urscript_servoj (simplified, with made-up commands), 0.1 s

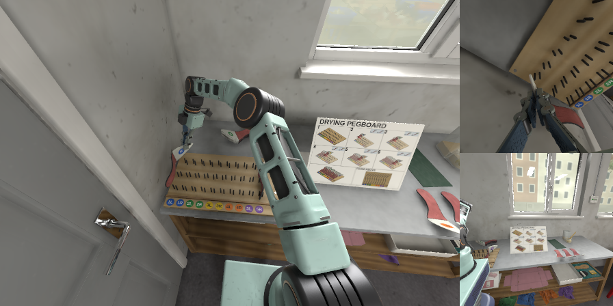R joints -15 70 36 48 -15 69 -106, 565 405 137, -20 27 -94, -63 -77 -9, 3. Torso joints 404. Base. Head 6 49. Camera -2 143 757, 66 7 -75, 10 -99 0
servoj([-0.2698, 1.2298, 0.6305, 0.8324, -0.2627, 1.2105, -1.8452])
rq_move(250)
set_torso([0.404])
set_base([0.000, 0.000, 0.0000])
set_head([0.1012, 0.8516])

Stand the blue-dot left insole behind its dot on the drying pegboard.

servoj([-0.2680, 1.2573, 0.6287, 0.7947, -0.2590, 1.2329, -1.8540])
rq_move(255)
set_head([0.0982, 0.8502])
